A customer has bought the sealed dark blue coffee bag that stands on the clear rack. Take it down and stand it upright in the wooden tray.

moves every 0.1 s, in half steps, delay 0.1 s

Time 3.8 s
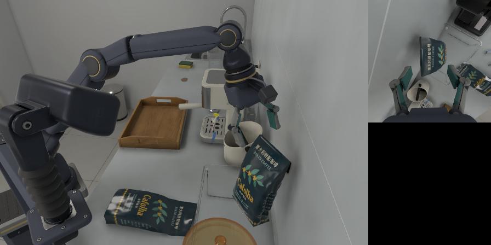C533 R539587371532594485410525465080e450552395

R510532494500506500500
R514544492
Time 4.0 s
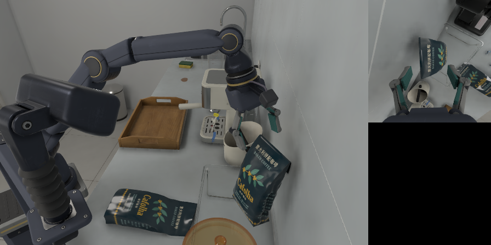C533 R540591370531594484409525467080e451553396

R515546491500502500500
R514542492
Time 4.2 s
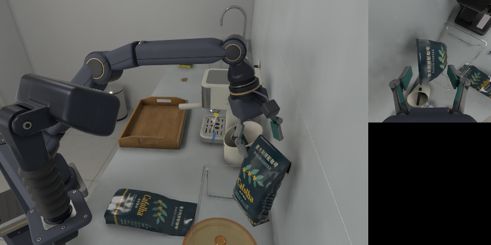C533 R542596369531594484409524468080e452554395

R510532496
R506520499500500500460
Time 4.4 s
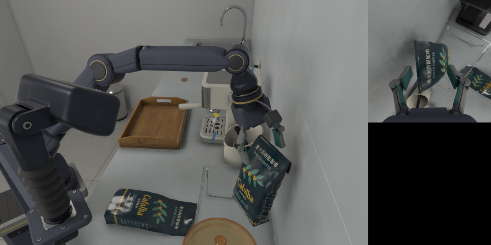C533 R543599368531594484408524468080e453554395

R505512497500500500460
R505512497500500500460
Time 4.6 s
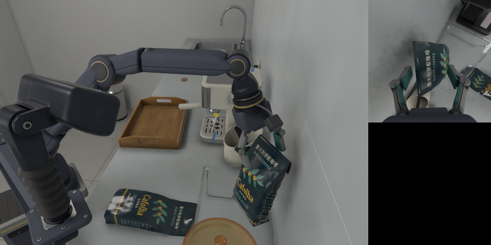C533 R543601368531594484408524468080e454555395

hold
hold
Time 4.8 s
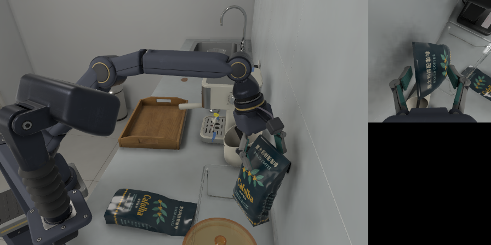C533 R544602368531594484408524468076e454556395

R500500500500500500460
R500500500500500500460
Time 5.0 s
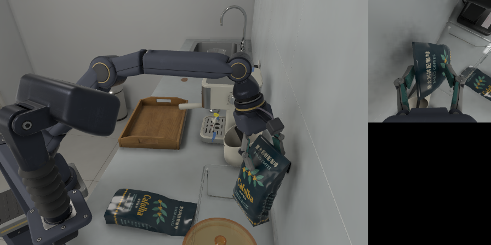C533 R544602368531594484408524468060e454556395

R500500500500500500460
R499500498500500500460
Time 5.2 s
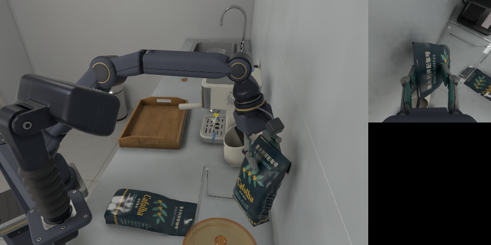C533 R544602368531594484408524468047e454556395

R500500500500500500490
R500500500500500500490
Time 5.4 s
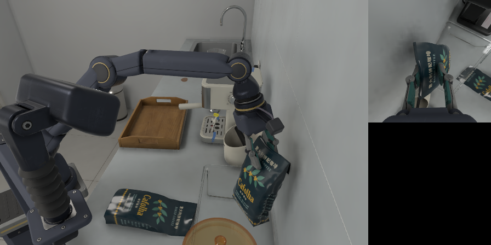C533 R544602368531594484408524468030e454556395

R500502500500500500490
R500500500500500500490
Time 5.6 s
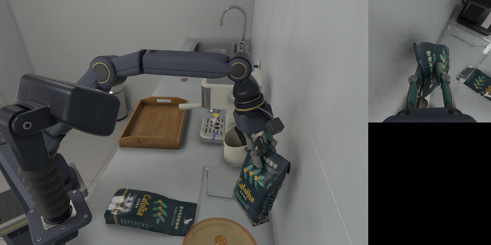C533 R544602368531594484408524468032e454556395

R500500500500500500490
R500502500500500500490
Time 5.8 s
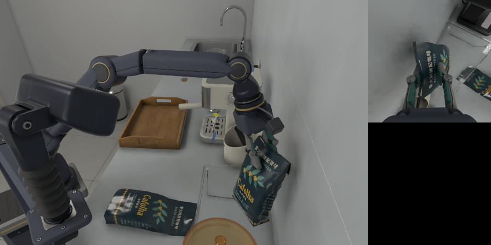C533 R544602368531594483408524468033e454556395

R500502500500500500490
R500500500500500500490
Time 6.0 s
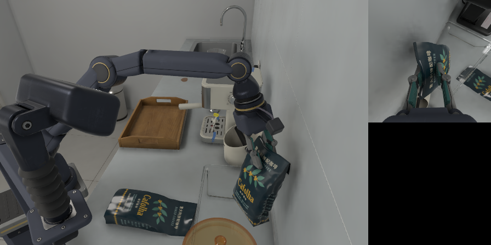C533 R544602368530594483408524468027e454556395

R500500500500500500490
R500500500500500500490
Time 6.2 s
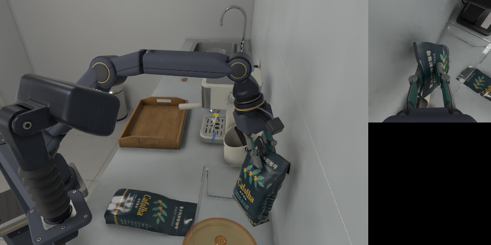C533 R544602368530594483408524468027e454556395

R500500500500500500490
R500500500500500500490
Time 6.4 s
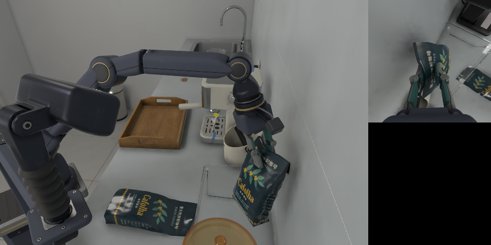C533 R544602368530594483408524468022e454556395

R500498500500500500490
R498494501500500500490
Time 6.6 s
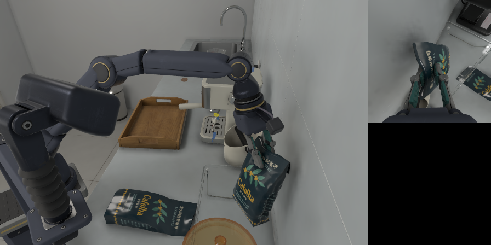C533 R543602368530594483408524468020e454556395

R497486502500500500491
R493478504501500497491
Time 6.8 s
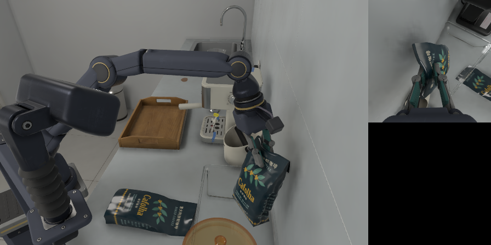C533 R543601368530594483408523468015e454556395

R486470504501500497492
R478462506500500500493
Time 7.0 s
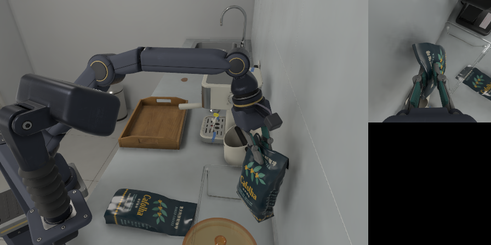C533 R542598368531594483408524468018e452554396

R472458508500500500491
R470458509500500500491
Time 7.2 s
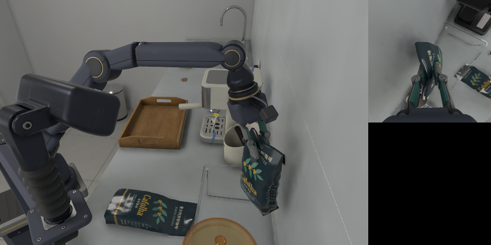C533 R540595369531594483408524468018e451553396

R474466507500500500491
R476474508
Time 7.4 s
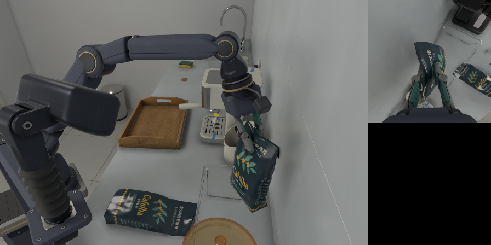C533 R536590370531594483408524468018e447549397

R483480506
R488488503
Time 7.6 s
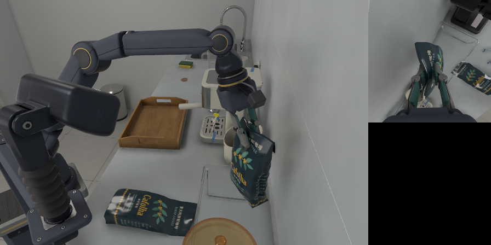C533 R534588371531594483409524468018e444547398

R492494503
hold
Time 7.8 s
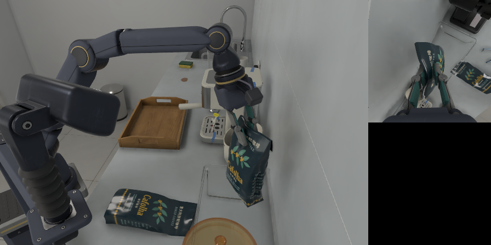C533 R533588371531594483408524468017e444546398

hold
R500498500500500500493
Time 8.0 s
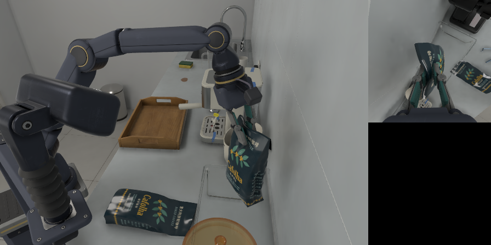C533 R533588371531594483408524468014e444546398

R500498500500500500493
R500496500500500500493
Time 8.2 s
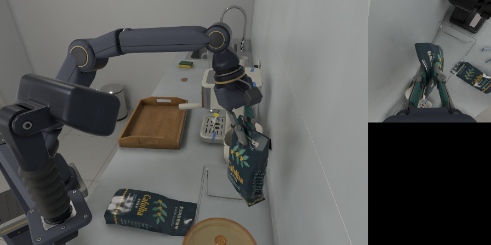C533 R533588371530594483408524468014e444546398

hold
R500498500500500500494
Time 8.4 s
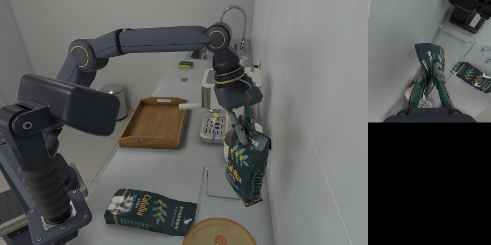C533 R533588371530594483408524468011e444547398

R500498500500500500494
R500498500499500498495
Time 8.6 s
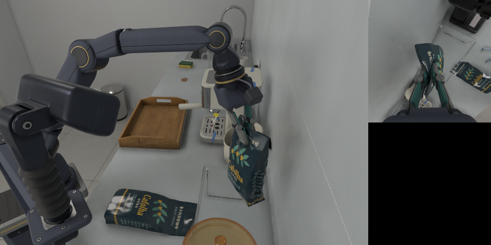C533 R533588371530594483408524468009e444547398

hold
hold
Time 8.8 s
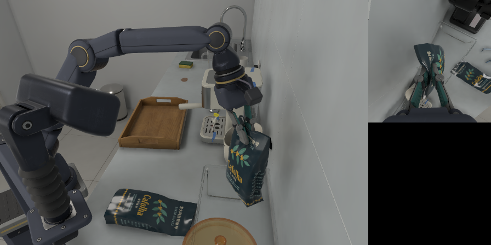C533 R533588371531594483408524468008e444546398

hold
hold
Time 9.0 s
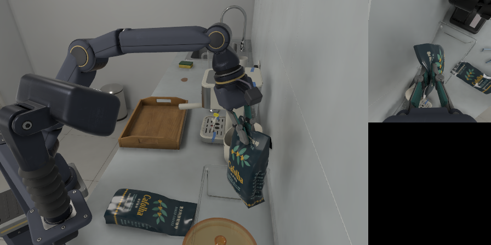C533 R533588371531594483408524468008e444546398

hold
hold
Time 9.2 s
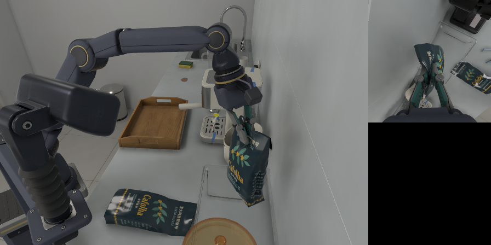C533 R533588371531594483408524468007e444546398

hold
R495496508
